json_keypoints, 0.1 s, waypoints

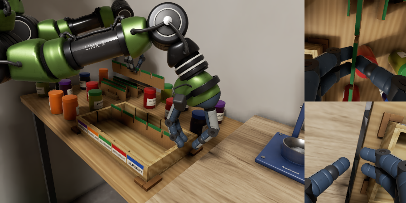R 311 -492 140, 0 0 -100, -29 96 0, 13, tips 0 -16 145, 12 15 147, -12 15 146. L 563 -29 172, 2 3 -100, 100 1 3, 0, tips 0 6 144, 12 -8 146, -12 -8 146. Base. Camera -22 -689 380, 67 63 -38, 70 -71 5
{"right": {"points": [310.8, -491.9, 259.6, 315.7, -507.5, 139.6, 306.1, -475.6, 139.7], "thumb": [0.0, -15.9, 145.1], "index": [11.5, 14.5, 146.5], "middle": [-11.5, 14.5, 146.5]}, "left": {"points": [559.7, -31.9, 292.3, 572.7, -28.5, 172.6, 552.7, -28.8, 172.1], "thumb": [0.0, 6.2, 144.3], "index": [11.5, -8.2, 146.5], "middle": [-11.5, -8.3, 146.5]}, "base": [0.0, 0.0, 0.000]}

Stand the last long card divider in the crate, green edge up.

{"right": {"points": [310.9, -492.0, 259.6, 315.9, -507.9, 139.6, 306.1, -475.5, 139.6], "thumb": [0.0, -16.1, 145.2], "index": [11.5, 14.7, 146.6], "middle": [-11.5, 14.7, 146.6]}, "left": {"points": [474.7, -117.8, 287.5, 486.1, -114.4, 167.7, 465.8, -114.7, 167.5], "thumb": [0.0, -18.0, 129.5], "index": [11.5, 13.7, 134.5], "middle": [-11.5, 13.4, 135.3]}, "base": [0.3, 0.8, 0.000]}
